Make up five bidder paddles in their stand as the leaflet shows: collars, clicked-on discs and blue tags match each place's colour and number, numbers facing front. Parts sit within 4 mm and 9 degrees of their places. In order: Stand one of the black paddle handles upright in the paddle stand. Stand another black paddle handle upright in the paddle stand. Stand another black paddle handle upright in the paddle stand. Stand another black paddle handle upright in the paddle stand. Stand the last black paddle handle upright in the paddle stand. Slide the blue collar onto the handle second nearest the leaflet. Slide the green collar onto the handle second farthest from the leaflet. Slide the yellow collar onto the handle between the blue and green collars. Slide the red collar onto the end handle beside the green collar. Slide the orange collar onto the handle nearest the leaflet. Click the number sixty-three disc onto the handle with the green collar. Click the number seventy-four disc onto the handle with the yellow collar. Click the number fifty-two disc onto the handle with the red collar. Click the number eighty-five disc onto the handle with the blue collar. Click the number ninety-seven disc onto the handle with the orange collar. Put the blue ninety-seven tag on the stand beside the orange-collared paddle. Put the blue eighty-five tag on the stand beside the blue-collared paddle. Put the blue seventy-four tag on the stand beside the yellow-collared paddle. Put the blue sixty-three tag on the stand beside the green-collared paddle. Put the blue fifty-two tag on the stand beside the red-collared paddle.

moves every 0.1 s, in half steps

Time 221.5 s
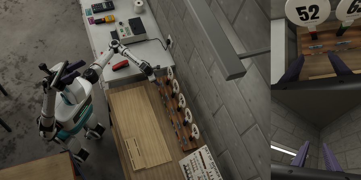C561 R454728395562423482471500404042e396849383 L558974528544589514531500405075e475924570

L436446477
L445454481
L460468486
L476482493
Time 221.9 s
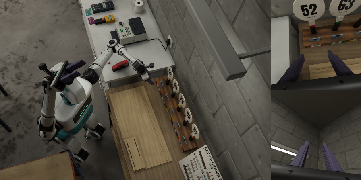C561 R454728394562423482471500404042e396849383 L546964524544589514531500405075e473925572

hold
L498500500
L500500500
hold
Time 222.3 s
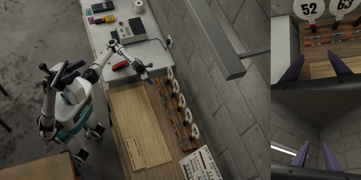C561 R455728395562423482472500404042e396849383 L545963524543589514531500405075e473925572

hold
hold
hold
hold
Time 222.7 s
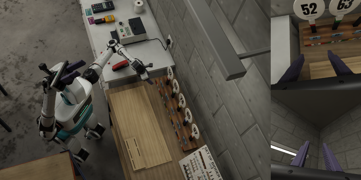C561 R455728395562423482472500404042e396849383 L545963524543589514531500405075e473925572

hold
hold
hold
hold
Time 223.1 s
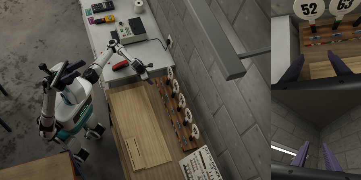C561 R455728395562423482472500404042e396849383 L545963524543589514531500405075e473925572

done
